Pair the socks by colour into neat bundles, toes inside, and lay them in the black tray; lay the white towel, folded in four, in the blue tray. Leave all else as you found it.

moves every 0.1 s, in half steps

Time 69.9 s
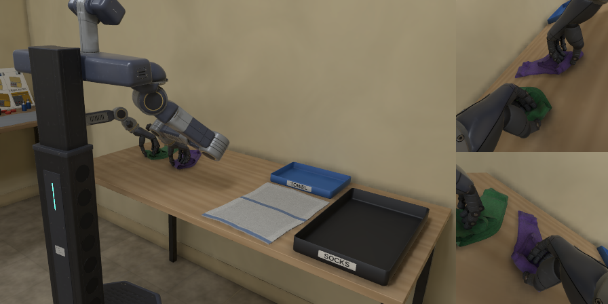C519 R443660691496599512563493577023t515528624i521565625m504566624r487567621l472568610e488615613 L408660718510599493407507464021t515471624i521435626m504434625r488433622l472432609e307622683

Rt500504500r500496500l501494500 Lt500496500i500508499m500504500r500505500l500506500
Rt500504500i500494500m500497501r500496500l500494500 Li500507500m500503501r500505500l500506500
Rt500505500i500492499m500496500r500496500l500494500 Lt500497500i500507499m500503501r500505500l500506500
Rt500505500i500492499m500496500r500496500l500494500 Lt500495500i500502499m500503501r500505500l500506500
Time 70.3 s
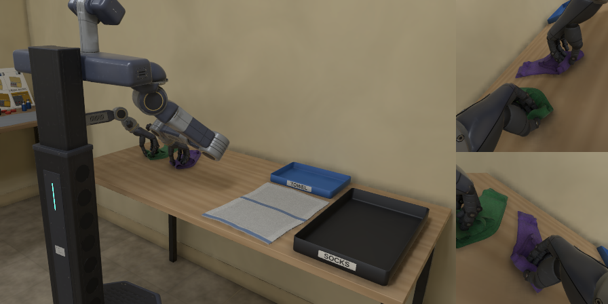C519 R443660691496599512563493577014t515531625i521559626m504562625r488562621l472561610e488615613 L408660718510599493407507464014t515468625i521440626m505438625r488438622l472439610e307622683

Rt500506499i500492499m500496500r500496500l500494500 Lt500495500m499504501r500506500l500506500
Rt500506500i500492500m500496501r500496500l500494500 Lt500495500m499503501r500506500l500506500
Rt500506500i500495500r500496500l500494500 Lt500494500m500504501r500506499l501506500
Rt500506500i499498499m500496501r500496500l500494500 Lt501494499m500498500r500506499l501506500
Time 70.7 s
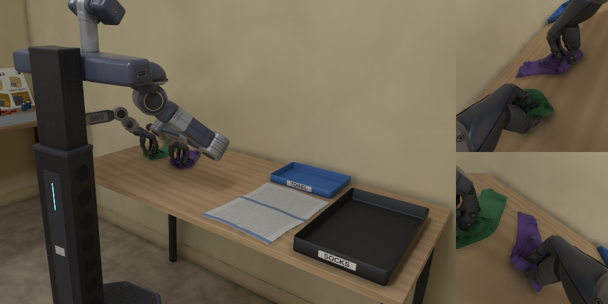C519 R443660691496599512563493577008t514534626i522555627m504559625r487558621l472553610e488615613 L407660718510599493407507464008t514464625i521440625m504441625r488444622l472447610e307621683

Rt500509499m499500500r500495500l500495499 Lt501493499r500506499l501505500
Rt501510499m500501500r500495500 Lt501492499r500505500
Ri500495499m500499500r500494500l501500500 Lr500506500
Rt502511496i500491497m500497499r500495500l500502500 Lt501493499m500498501r500501499
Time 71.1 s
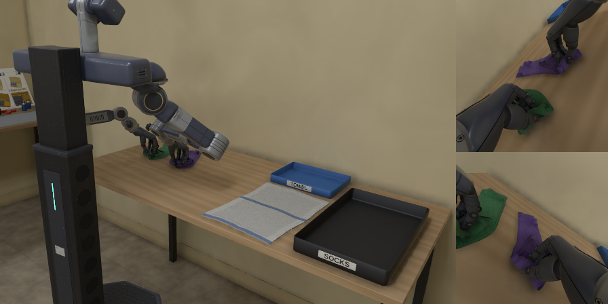C519 R443660691496599512563494577005t514538626i521557627m504559625r487552622l472550609e488615613 L407660718510599493407507464005t514460625i521439625m504440624r487447623l473451610e307621683

Rt502517494i499487496m500495499 Lt501495499r500497499l499497500
Rt503521491i499485495m500493498r500497500l499500500 Lt501490497i499504499m500500501l500492500
Rl500499500 Lt502484494i499508498m500502500
Lt503481492i499510497m500503499r500501500
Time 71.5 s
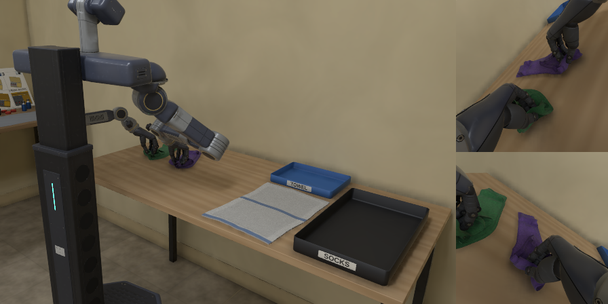C519 R443660691496599512563494577002t514538625i522555627m504557625r487549622l472550609e488615613 L407660718509599493407506464003t514457625i521439626m504439624r487444621l473444610e307621683

Rl501500500
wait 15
R496506497
R498502500 L500502502498498502500
R499494504498498502500 L501494504
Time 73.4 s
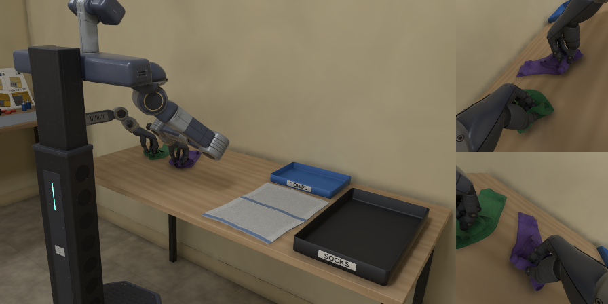C519 R443660692496599511563494577002t514538625i522554627m504557625r487549622l473551609e488615613 L407660718509599492407506463003t514457624i521439626m504439624r487445621l473443610e307621684

R500480512498496500500e508486514 L504482511500496502500
R503468517500494500500e511478518 L507468516500494502500
R506462520500494500500 L511462518500492500500
R505462517500494500500 L511462516500492500500m500504499
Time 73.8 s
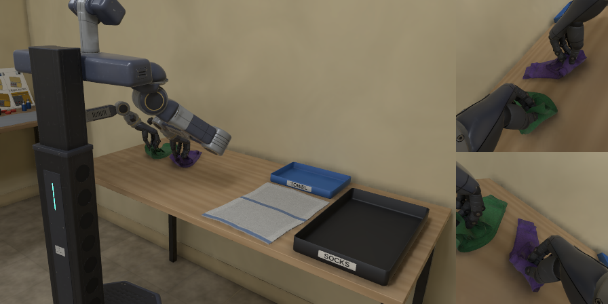C519 R444653696495599510560495580002t514538625i522554626m504557625r487549622l473551609e490611617 L409654722509599493409505459002t514457624i521439626m504439624r487445622l473443610e309619688

R504470511500494500500 L508470512500494500500
R503480507 L505480507
L502490502
hold
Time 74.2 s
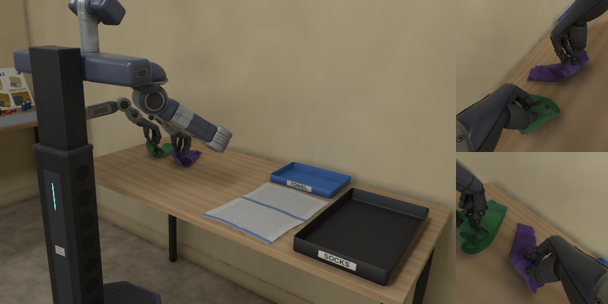C519 R444650697495599510558495581002t514538625i522554626m504557625r487549622l473551609e490609618 L410650723509599493410505458002t514457624i521439626m504439625r487445622l473443610e310617691

hold
hold
hold
hold
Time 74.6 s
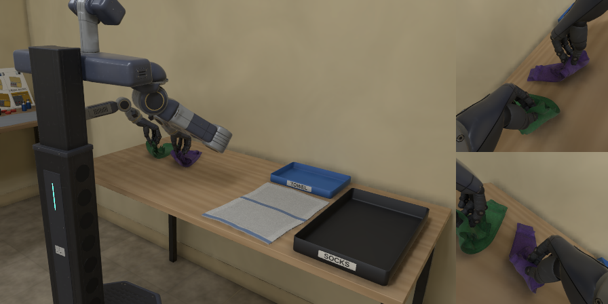C519 R444650697495599510558495581002t514538625i522554626m504557625r487549622l473551609e490609618 L410650723509599493410505458002t514457624i521439626m504439625r487445622l473443610e310617691

hold
R498498500
hold
R500498498
hold
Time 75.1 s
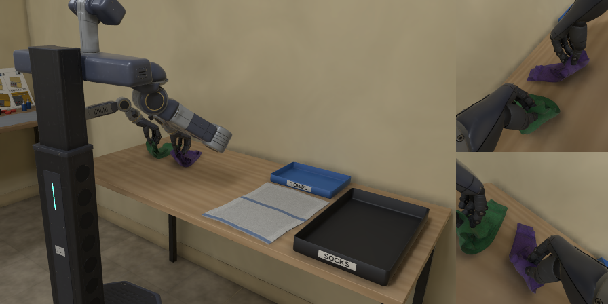C519 R444650697495599510558495581002t514538625i522554626m504557625r487549622l473551609e490609618 L410650723509599493410505458002t514457624i521439626m504439625r487445622l473443610e310617691

hold
hold
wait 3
R502494509500496500500 L504494509500494500500
R508486522500492500500 L512486521500490500500
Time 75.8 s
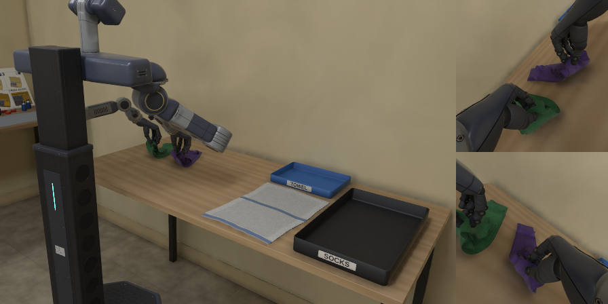C519 R445649698495599510557495582002t514538625i522554626m504557625r487549622l473551609e491609619 L410650724509599493410505456002t514457624i521439626m504439625r487445622l473443610e310617691

R515476538500486500500e511474514 L523478537500484500500
R518470552500482500500e515464519 L531472551502478500500
R521468561502480500500e512462523 L535472562502476500500
R522472565502478500500 L536474564500474500500
